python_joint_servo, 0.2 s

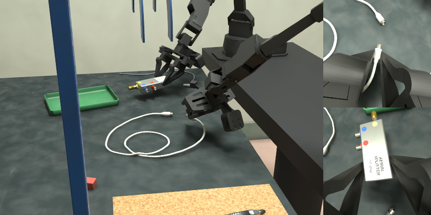R joints 44 17 115 133 -20 63, 438 -173 48, 56 21 -80, 36 -93 2, 46. L joints 44 22 109 41 16 123, 402 86 36, 29 -54 -79, -90 -44 -2, 11. Camera 683 1096 541, -17 -89 -42, -98 19 -1
right.servo_j([0.770, 0.290, 2.011, 2.322, -0.343, 1.105])
right.gripper.move(0.046)
left.servo_j([0.769, 0.387, 1.905, 0.724, 0.285, 2.150])
left.gripper.move(0.011)

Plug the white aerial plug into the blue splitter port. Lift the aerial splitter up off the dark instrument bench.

right.servo_j([0.819, 0.238, 1.968, 2.459, -0.430, 0.995])
right.gripper.move(0.036)
left.servo_j([0.773, 0.361, 1.834, 0.559, 0.370, 2.300])
left.gripper.move(0.001)
